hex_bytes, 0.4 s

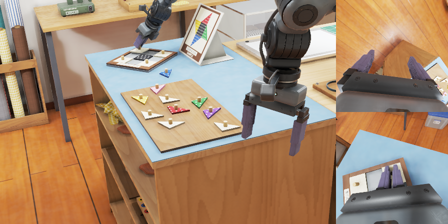R -171 608 1969, -53 75 39, 62 4 78, 10. L 172 473 831, -13 99 -2, -79 -9 61, 94. Base. Camera 653, -3 43 90, 100 7 0

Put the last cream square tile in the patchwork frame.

7CD8008377C08737C4FFF800800800800800800000800800800
